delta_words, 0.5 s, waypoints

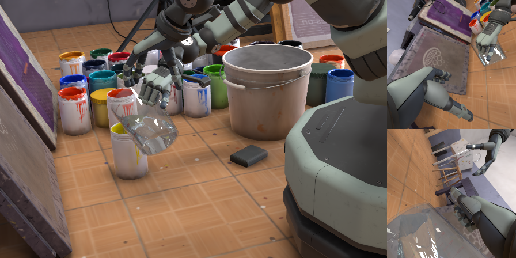R -129 480 1164, -46 84 -31, -25 -45 -86, 0, tips 56 80 66, 19 38 54, 4 37 50, -11 35 44. L -86 345 989, 0 100 0, 90 0 -44, 81, tips 13 10 103, 18 -89 104, 3 -89 105, -11 -90 102. Camera 710, -2 41 91, 100 4 0

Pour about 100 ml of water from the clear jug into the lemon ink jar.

R up 4 away 2 tipnear 1 tipright 1t499500500i500501497m500501498r500502498 L right 0 tipaway 0
